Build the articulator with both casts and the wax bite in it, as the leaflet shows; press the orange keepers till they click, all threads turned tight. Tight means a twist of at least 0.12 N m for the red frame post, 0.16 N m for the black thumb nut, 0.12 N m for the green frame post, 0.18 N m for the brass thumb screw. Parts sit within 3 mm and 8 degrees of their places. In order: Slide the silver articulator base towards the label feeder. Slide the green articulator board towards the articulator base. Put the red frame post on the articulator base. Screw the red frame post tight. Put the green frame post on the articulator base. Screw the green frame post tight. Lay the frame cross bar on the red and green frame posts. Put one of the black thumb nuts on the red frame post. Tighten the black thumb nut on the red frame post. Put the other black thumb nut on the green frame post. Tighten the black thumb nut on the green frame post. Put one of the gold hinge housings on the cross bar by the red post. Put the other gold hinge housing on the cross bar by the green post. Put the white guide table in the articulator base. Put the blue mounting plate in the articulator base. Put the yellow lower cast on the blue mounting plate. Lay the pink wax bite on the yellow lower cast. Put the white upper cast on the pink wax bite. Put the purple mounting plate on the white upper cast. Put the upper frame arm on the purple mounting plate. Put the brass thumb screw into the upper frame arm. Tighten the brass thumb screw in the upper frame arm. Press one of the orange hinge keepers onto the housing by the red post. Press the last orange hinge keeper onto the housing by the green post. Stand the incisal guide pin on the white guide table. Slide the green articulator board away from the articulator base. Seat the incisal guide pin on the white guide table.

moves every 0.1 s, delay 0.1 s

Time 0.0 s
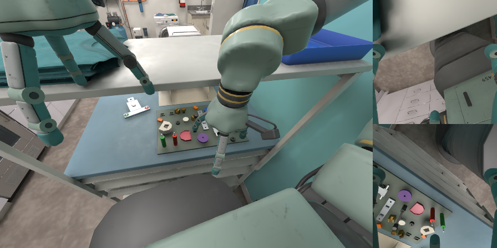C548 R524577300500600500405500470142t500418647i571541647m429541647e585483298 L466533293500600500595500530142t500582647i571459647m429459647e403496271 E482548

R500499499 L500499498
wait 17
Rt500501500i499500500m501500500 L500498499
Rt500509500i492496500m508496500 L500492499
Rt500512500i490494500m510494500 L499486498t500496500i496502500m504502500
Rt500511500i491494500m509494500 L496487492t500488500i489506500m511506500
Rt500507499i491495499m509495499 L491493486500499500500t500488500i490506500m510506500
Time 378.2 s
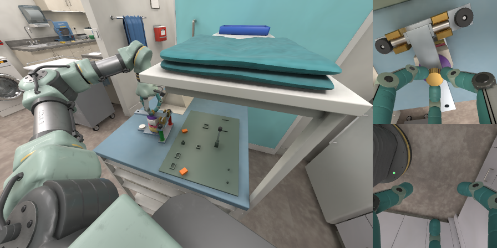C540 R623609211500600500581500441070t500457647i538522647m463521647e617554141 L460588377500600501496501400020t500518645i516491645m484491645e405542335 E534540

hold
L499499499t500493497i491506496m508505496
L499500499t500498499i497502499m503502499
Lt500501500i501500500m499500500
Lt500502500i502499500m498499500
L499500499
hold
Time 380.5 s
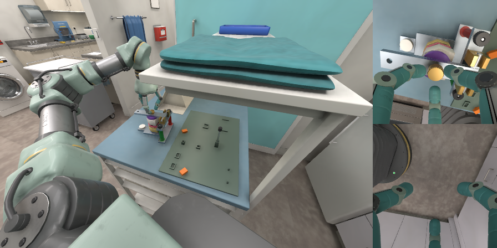C540 R622608211500600500581500441070t500457647i538522647m463521647e617554141 L460585377500600500583500556030t500523647i520489647m480488646e406545337 E534540

L499499499500428500500
L500499499500428500500
L499499499500428500500
L500498499500428500500
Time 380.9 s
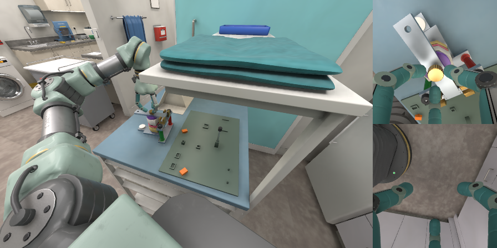C540 R622608210500600500581500441070t500457647i538522647m463521647e617554141 L460585377500600500515500599030t500523647i520489647m480488646e406548337 E534540

L499499499500429500500
L500499499500429500500
L499499499500429500500
L500499499500428500500e503501502
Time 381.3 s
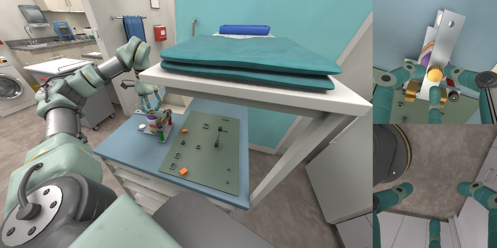C540 R622608211500600500581500441070t500457647i538522647m463521647e617554141 L460585377500600500437500578030t500523647i520489647m480488646e407550338 E534540

L500499499500428500500
L500498499500428500500e500499500
L499498499500428500500
L499499499500429500500e500499500
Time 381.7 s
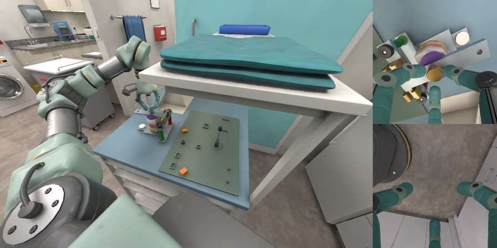C540 R622608211500600500581500441070t500457647i538522647m463521647e617555141 L460585377500600500400500506030t500523647i520489647m480488646e407551338 E534540

L499500499500432500500
L499504499500446500500
L500507499500463500500
L500507499500481500500
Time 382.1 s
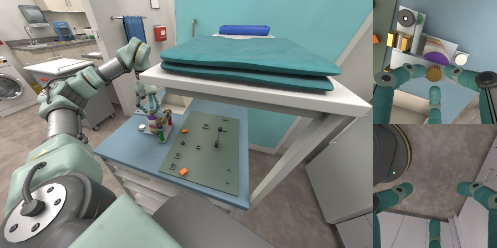C540 R622609211500600500581500441070t500457647i538522647m463521647e617554141 L460586377500600500422500438030t500523647i520489647m480488646e407551338 E534540

hold
L499500499
Lt500496500i496502500m503502500
L499499499t500495500m504502500
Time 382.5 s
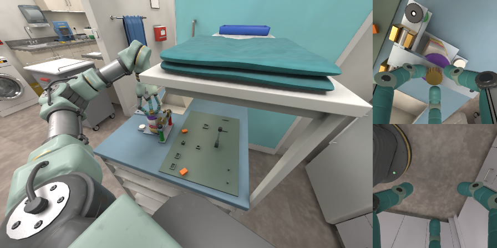C540 R622609210500600500581500441070t500457647i538522647m463521647e617554141 L460588377500600500429500430030t500523647i520489647m480488646e407553338 E534540

Lt500495500i496502500
Lt500499499i498501499m501500499
Lt500497498i494503497m505503498
Lt500494497i490506495m509505496
hold
Li491505496
hold
Lm507504497
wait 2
L499500499
L499501499
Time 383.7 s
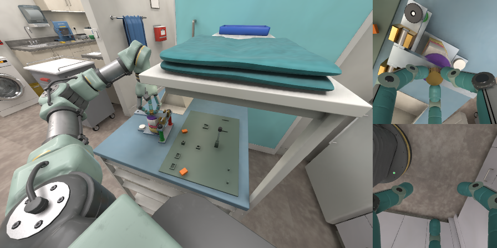C540 R622609210500600500581500441070t500457647i538522647m463521647e617554141 L460588377500600500429500430021t500518646i517491646m483491646e407553338 E534540

L499502499500509500500
L499503499500527500500
L499502499500543500500t500494497i490505495m509505496
L499502500500553500500t500493497i490507495m511505495
L499501500500556500500t500492496i489508494m512505494
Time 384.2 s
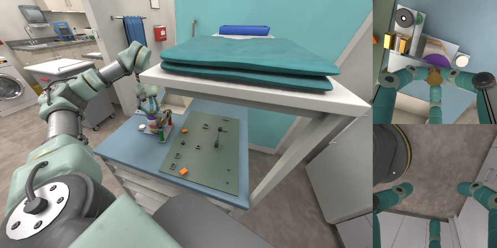C540 R622609211500600500581500441070t500457647i538522647m463521647e617554141 L460588377500600500415500448021t500518645i515490646m483492646e406553338 E534540

L499501500500557500500
L499501499500558500500
L499501499500558500500t500492497
L499501499500558500500
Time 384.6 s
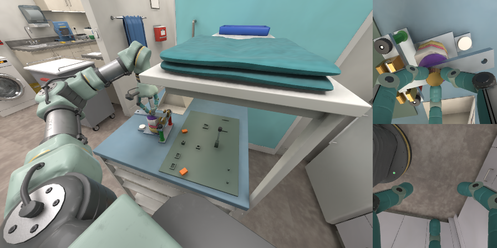C540 R623609211500600500581500441070t500457647i538522647m463521647e617554141 L460588377500600500400500510020t500518645i515491646m483492645e406551338 E534540

L499501499500557500500
L499501499500557500500
L499502499500557501500
L499502499500557501500
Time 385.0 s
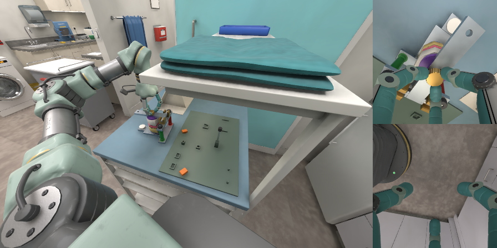C540 R622609211500600500581500441070t500457647i538522647m463521647e617554141 L460588377500600500427500569020t500518645i515491645m483492645e406550337 E534540

L499501499500557500500
L499501499500558500500i490508495m512503495
L499502499500558500500
L499502499500558500500
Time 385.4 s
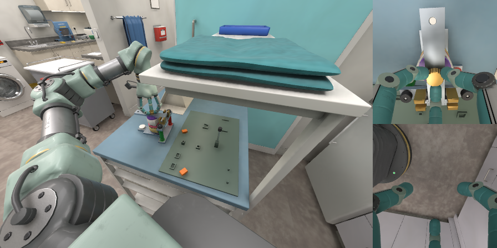C540 R622609211500600500581500441070t500457647i538522647m463521647e617554141 L460588377500600500484500599020t500518645i515491645m483492645e405548337 E534540

L499501499500557500500
L499501499500557500500
L499502499500557501500
L499502499500557501500
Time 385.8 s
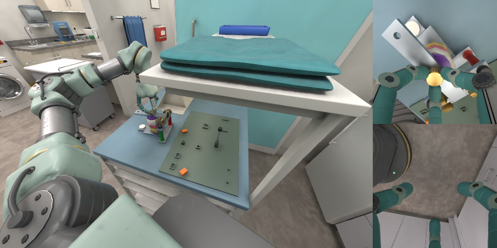C540 R622609211500600500581500441070t500457647i538522647m463521647e617554141 L460588377500600500548500588020t500518645i516491646m484491645e405547337 E534540

L499501499500557500500
L499501499499557500500
L499502499499558500500
L498502499500558500500
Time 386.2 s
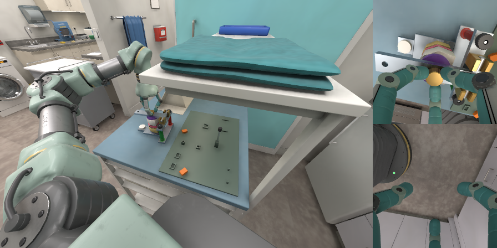C540 R622609211500600500581500441070t500457647i538522647m463521647e617554141 L460588377500600500591500541020t500518645i516491646m484491645e405546336 E534540

L499501499500558500500
L498502499500557500500i490509494
L499502499500557500500
L498502499500557500500
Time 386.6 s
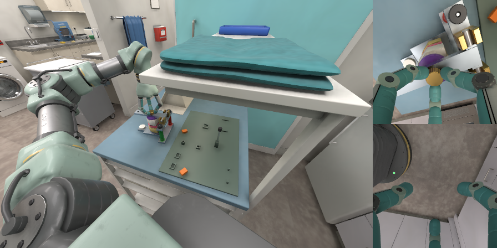C540 R622609211500600500581500441070t500457647i538522647m463521647e617554141 L460588377500600500597500476020t500518645i516491646m484491645e405545336 E534540

L499501499500557500500
L499501499500557500500
L499502499500558501500
L499502499500558501500
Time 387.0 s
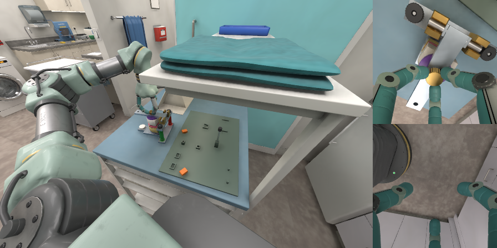C540 R622609211500600500581500441070t500457647i538522647m463521647e617554141 L460588377500600500563500422020t500518645i516492646m484491645e405544336 E534540

L499501499500556501500
L499501499500541500500
hold
hold
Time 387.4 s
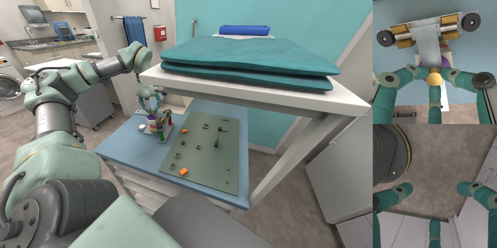C540 R622609211500600500581500441070t500457647i538522647m463521647e617554141 L460588377500600501506501400020t500518645i516492646m484491645e405543336 E534540

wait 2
L499499499t500493497i491506495m509504496
Lt500497499i497502499m504501499
L499500499t500501500i501500500m499500500
Lt500502500i502499500m498499500
Lt500502500
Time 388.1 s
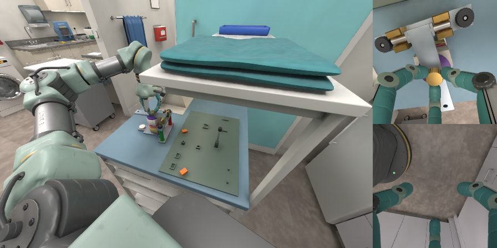C540 R622609211500600500581500441070t500457647i538522647m463521647e617554141 L460588377500600500499500400022t500518646i517491646m483491646e405543335 E534540

hold
hold
hold
L499492499500497500500
L500487499500491500500
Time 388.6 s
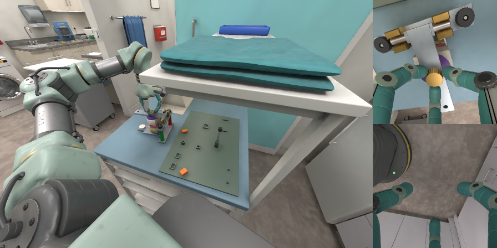C540 R622609211500600500581500441070t500457647i538522647m463521647e617554141 L460589377500600500499500400025t500520646i519490646m482490645e405543335 E534540

L500487499500472500500
L500492499500452500500t500501500
L500497499500436500500t500502500i501499500m499499500
L499499500500430500500t500502501m499499501
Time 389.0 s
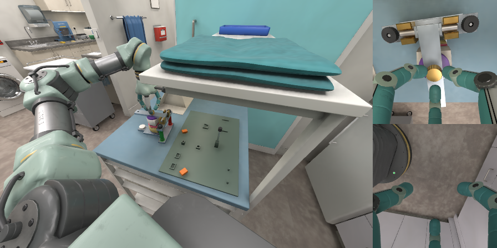C540 R622609211500600500581500441070t500457647i538522647m463521647e617554141 L460585377500600500525500403026t500521646i519490646m482490645e405542336 E534540

L499499500500429500500t500502501i501499501m498499501
L499499499500429500500i501499501
L500498499500429500500
L500499499500429500500
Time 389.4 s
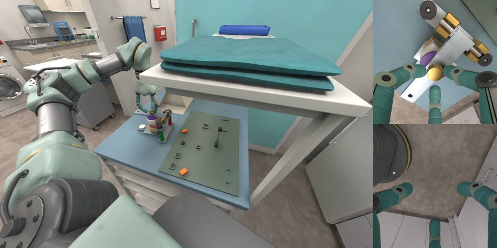C540 R622609210500600500581500441070t500457647i538522647m463521647e617554141 L460585377500600500587500451030t500523647i520489647m480489646e406544336 E534540

L499499499500428500500
L499499499500428500500
L499498499500428500500
L500498499500429500500
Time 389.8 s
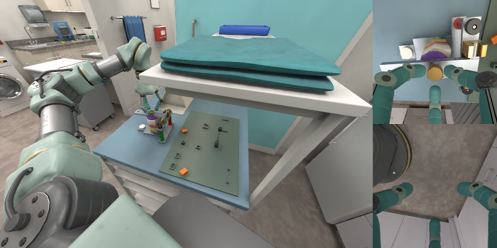C540 R622609211500600500581500441070t500457647i538522647m463521647e617554141 L460585377500600500595500531030t500523647i520489647m480489646e406546337 E534540

L500499499501429500500
L500499499501429500500
L499499499500429500500
L499499499500429500500
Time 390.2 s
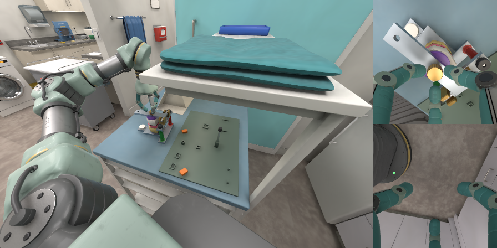C540 R622609210500600500581500441070t500457647i538522647m463521647e617554141 L460585377500600500541500591030t500523647i520489647m480489646e406548337 E534540

L499499499500429500500
L500499499500429500500
L500498499500428500500
L500498499500428500500e503501502
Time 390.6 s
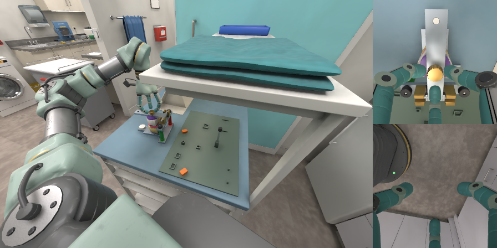C540 R622609210500600500581500441070t500457647i538522647m463521647e617554141 L460585377500600500462500592030t500523647i520489647m480489646e407550338 E534540

L499499499500428500500
L499499499500429500500e499498499
L499499499500429500500
L500498499500429500500e499498499
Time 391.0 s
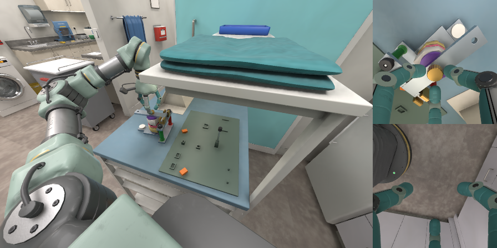C540 R622609210500600500581500441070t500457647i538522647m463521647e617554141 L460585377500600500406500534030t500523647i520489647m480489646e407551338 E534540

L500499499500429500500
L500500499500431500500e500501500
L499504499500446500500
L499507499500463500500
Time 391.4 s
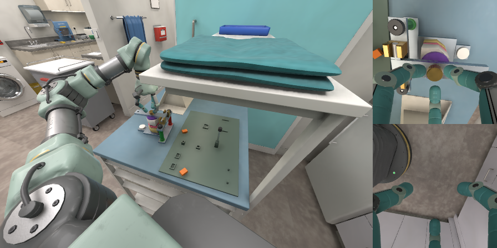C540 R622609211500600500581500441070t500457647i538522647m463521647e617554141 L460586377500600500411500455030t500523647i520489647m480489646e407551338 E534540

L499507499
L500504499500492499500
hold
Lt500496500i496502500m503501500
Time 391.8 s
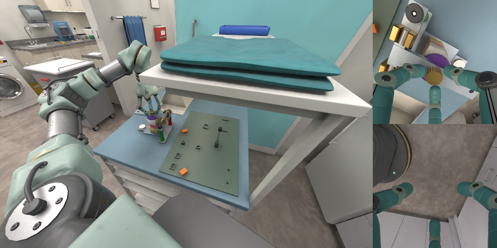C540 R622609210500600500581500441070t500457647i538522647m463521647e617554141 L460588377500600500430500428030t500523647i520489647m480489646e407552338 E534540

Lt500495500i495503500m504502500
Lt500495500
Lt500498499i497502498m502501499
Lt500495497i492504496m507504496
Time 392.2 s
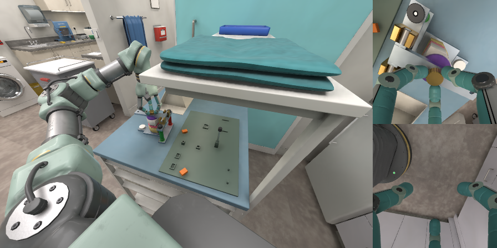C540 R622609210500600500581500441070t500457647i538522647m463521647e617554141 L460588377501600500430500428023t500519647i517491647m482490646e406553338 E534540

Lt500491495i488507493m512507493
Lt500490495i487507493m513507493
L499498499m512507494
Lt500491496
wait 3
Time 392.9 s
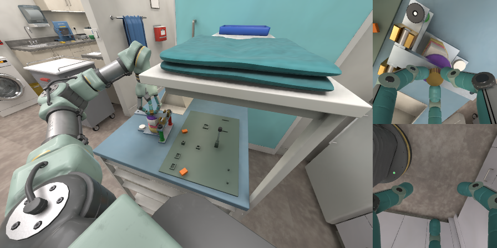C540 R622609210500600500581500441070t500457647i538522647m463521647e617554140 L460588377501600500430500428020t500518646i516491646m483491645e406553338 E534540

hold
L499499499
L499501499501503500500
L499502499501518500500
L499503499500536501500
L499503499500549501500
L499502500500555501500
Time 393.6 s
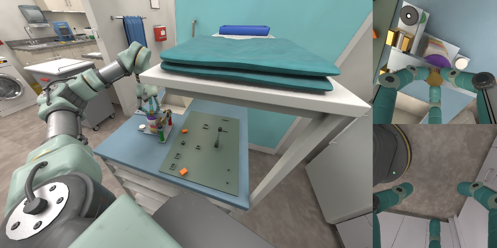C540 R622609211500600500581500441070t500457647i538522647m463521647e617554141 L460589377500600500420501440020t500518645i515491646m483491645e406552338 E534540

L499501500500557500500
L499501500500558500500
L499502499499557500500
L499502499500557500500
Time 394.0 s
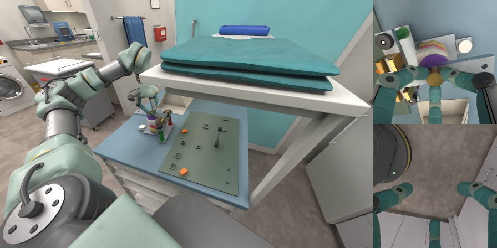C540 R623609211500600500581500441070t500457647i538522647m463521647e617554141 L460589377500600500400500500020t500518645i515491646m483491645e406551338 E534540

L499501499500557500500
L499502499500558500500
L500502499500557501500i489508494m513506494
L500502499500557501500
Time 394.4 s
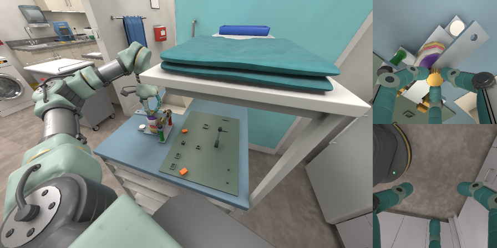C540 R623609211500600500581500441070t500457647i538522647m463521647e617554141 L460589377501600500421500561020t500518645i515491645m483491645e405550337 E534540

L500501499500557500500
L499501499499558500500
L499502499499558500500
L499502499500557500500
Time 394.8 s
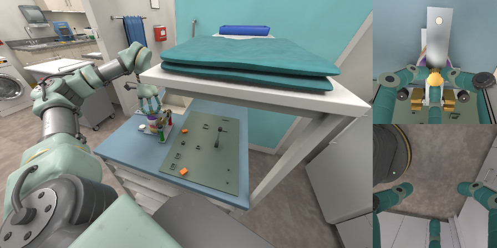C540 R623609211500600500581500441070t500457647i538522647m463521647e617554141 L460589377500600500474500597020t500518646i516492645m484491645e405548337 E534540

L499502499500557500500
L499501498500557500500
L499501498500557501500
L499502499500557500500
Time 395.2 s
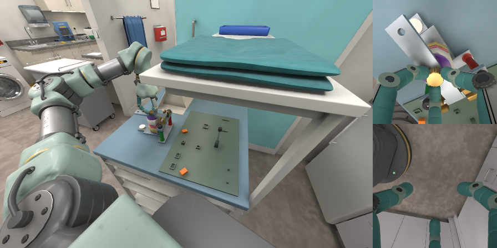C540 R622609211500600500581500441070t500457647i538522647m463521647e617554141 L460589377500600500538500592020t500518646i516492646m484491645e405547337 E534540

L500502499500558500500
L499502499500558500500
L499501498500558500500
L499502498500557501500
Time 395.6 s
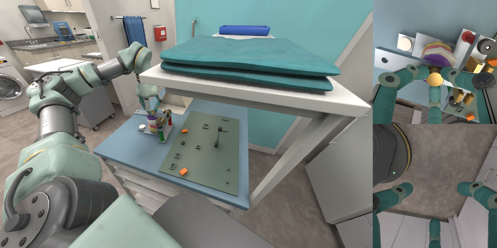C540 R622609211500600500581500441070t500457647i538522647m463521647e617554141 L460589377500600500587500550020t500518645i516492646m484491645e405546336 E534540

L499502499500557500500
L499502499499557501500
L499501499499557500500
L499502499500557500500
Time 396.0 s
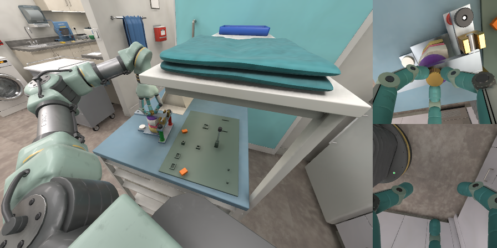C540 R622609211500600500581500441070t500457647i538522647m463521647e617554141 L460589377500600501599500487020t500518645i516492646m484491645e405545336 E534540

L499502499500557500500
L499502498500558500500
L499501498500558501500
L499502499500557501500i488506494m511507494
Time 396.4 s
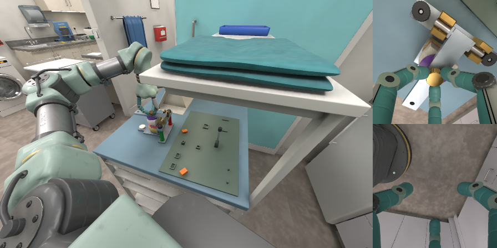C540 R622609211500600500581500441070t500457647i538522647m463521647e617554141 L460589377500600501571500429020t500518645i516492646m484491645e405544336 E534540

L499502499500557500500
L499502499499549500500
L499502499499532500500
hold
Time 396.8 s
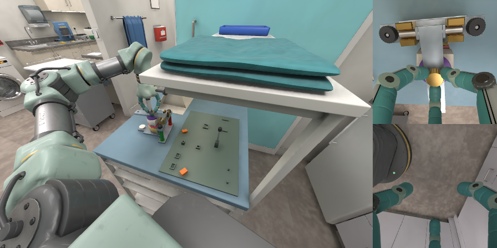C540 R622609211500600500581500441070t500457647i538522647m463521647e617554141 L460589377500600501514501401020t500518645i515491646m484491645e405543336 E534540

hold
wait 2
L499499499t500495498i494504497m507504497
Lt500499500i499500500m501500500
L499500499t500501500i501499500m499499500
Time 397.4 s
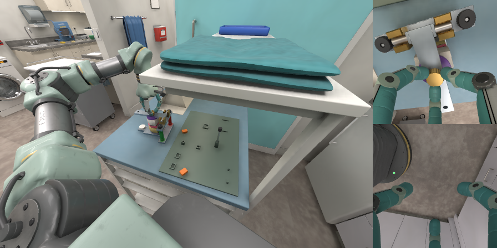C540 R623609211500600500581500441070t500457647i538522647m463521647e617554141 L460589377500600500501500400021t500518646i516491646m483491645e405543336 E534540

Lt500502500i502499500m498499500
hold
hold
L499499499m501500500
Lm501501500
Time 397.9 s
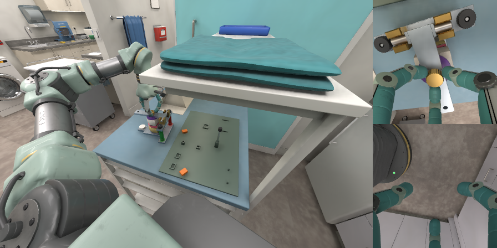C540 R622609211500600500581500441070t500457647i538522647m463521647e617554141 L460589377500600500501500400025t500520646i518490646m482490645e405543335 E534540

L499495499501499500500t500501500
L499489499501495500500
L499487499500482500500
L500490499500461500500
L500495499500444500500t500501500i501499500m499499500
